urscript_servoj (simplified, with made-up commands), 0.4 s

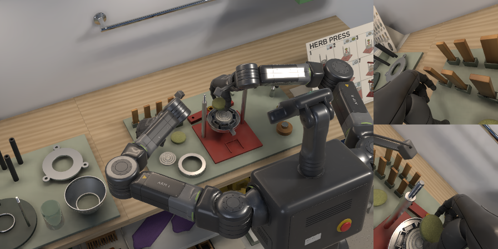R joints 100 21 -79 100 59 -86 66, 544 5 139, 1 0 -100, 98 19 1, 34, tips 15 12 124, 15 79 126, 6 43 69, -10 41 61, -22 40 55. L joints 95 44 -90 102 51 -99 105, 562 265 40, 0 0 -100, -64 -77 0, 43, tips 15 -7 124, 15 -87 126, 6 -44 74, -10 -40 66, -22 -39 60. Torso joints 190. Base. Camera -571 635 1434, 61 -28 -74, -42 -91 -1
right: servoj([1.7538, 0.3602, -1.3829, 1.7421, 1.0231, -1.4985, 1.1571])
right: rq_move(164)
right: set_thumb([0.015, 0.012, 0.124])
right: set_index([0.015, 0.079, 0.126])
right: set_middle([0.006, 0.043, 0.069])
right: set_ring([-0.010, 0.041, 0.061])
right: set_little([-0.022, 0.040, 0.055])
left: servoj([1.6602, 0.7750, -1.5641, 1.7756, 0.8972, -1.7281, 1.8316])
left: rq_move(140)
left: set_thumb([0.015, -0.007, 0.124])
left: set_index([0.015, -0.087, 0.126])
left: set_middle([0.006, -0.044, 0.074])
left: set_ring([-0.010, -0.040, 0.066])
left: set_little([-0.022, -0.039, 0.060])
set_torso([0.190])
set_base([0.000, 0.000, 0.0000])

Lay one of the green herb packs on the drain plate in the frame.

right: servoj([1.7239, 0.3855, -1.4011, 1.8518, 0.9953, -1.5315, 1.2455])
right: rq_move(204)
right: set_thumb([0.015, 0.016, 0.124])
right: set_index([0.015, 0.075, 0.125])
right: set_ring([-0.010, 0.040, 0.061])
right: set_little([-0.021, 0.040, 0.055])
left: servoj([1.6616, 0.7752, -1.5635, 1.7754, 0.8974, -1.7283, 1.8308])
left: rq_move(141)
left: set_thumb([0.015, -0.008, 0.124])
left: set_index([0.015, -0.086, 0.126])
left: set_middle([0.006, -0.043, 0.074])
left: set_little([-0.021, -0.039, 0.059])
set_base([0.000, 0.000, -0.0001])
